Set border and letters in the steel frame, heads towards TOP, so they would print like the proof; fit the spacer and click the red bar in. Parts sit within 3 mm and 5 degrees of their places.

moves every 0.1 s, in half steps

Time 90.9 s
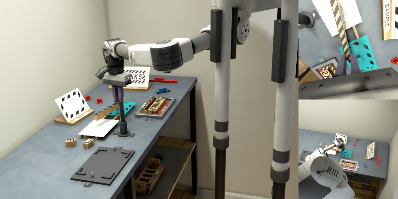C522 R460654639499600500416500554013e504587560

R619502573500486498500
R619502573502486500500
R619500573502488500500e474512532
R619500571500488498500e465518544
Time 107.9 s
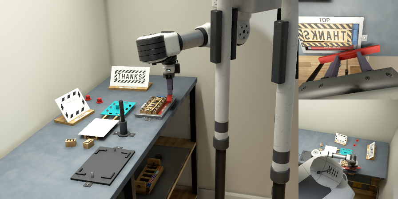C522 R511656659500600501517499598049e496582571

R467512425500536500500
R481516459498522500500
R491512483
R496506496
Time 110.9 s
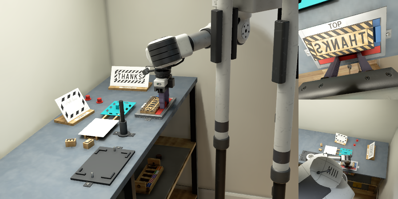C522 R504666649500600500536500593049e503584562

hold
R500512500
R500506500500500500500
R500502502
R500498502
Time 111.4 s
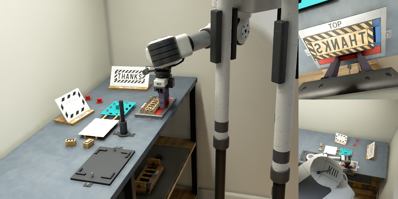C522 R504666649500600500536500593049e503584561

R500496502
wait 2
R500498500
R500500500500500500510
R500500500500500500509
hold
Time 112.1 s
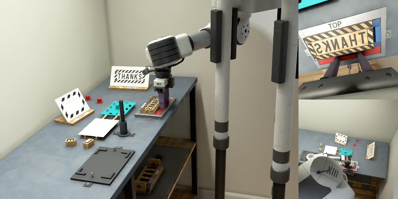C522 R504666649500600500536500593058e503584561

hold
R500498500
R500492500
R500482500500500500510
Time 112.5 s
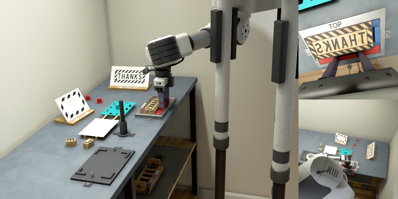C522 R504665649500600500536500593058e503583561

R500458500
R500432500500500500525e509466493
R500418500e511460491
R500414500500500500532e513458491
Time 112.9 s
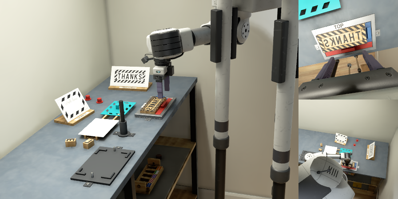C522 R504653649500600500536500593081e504577560

R500416500
R500422500
R500444502500500498500
R498468500
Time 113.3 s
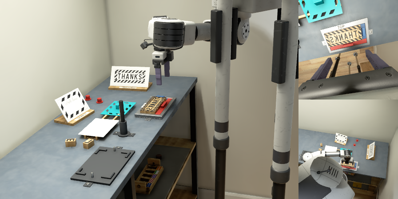C522 R504637649500600500536500593098e507568559

R498488500
hold
hold
hold
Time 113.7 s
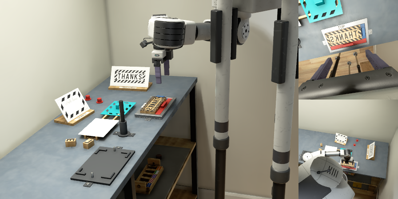C522 R504636649500600500536500593098e507568559

hold
hold
hold
hold
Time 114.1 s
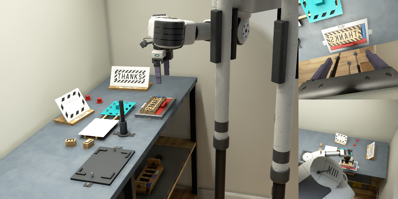C522 R504636649500600500536500593098e507568559

done
